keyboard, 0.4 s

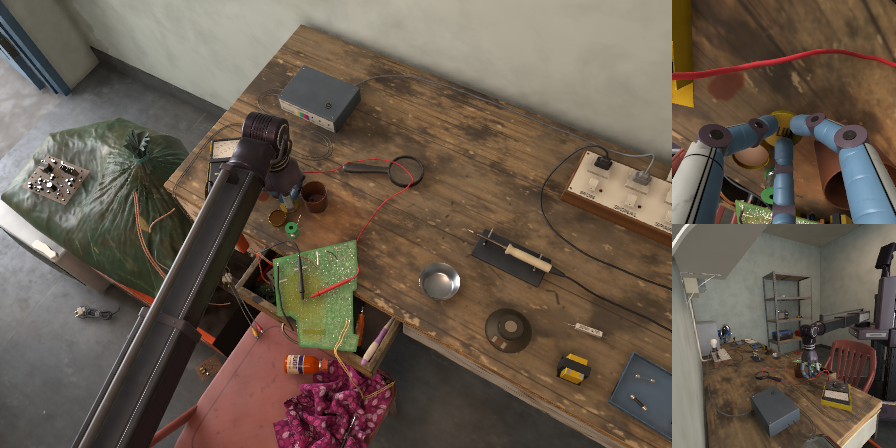R -210 1038 612, 0 100 -1, 97 0 -24, 14, tips 0 -15 147, 13 8 146, -13 8 147. Camera 1059, -9 88 46, 100 10 0

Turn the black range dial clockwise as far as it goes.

> a2 w3 e8
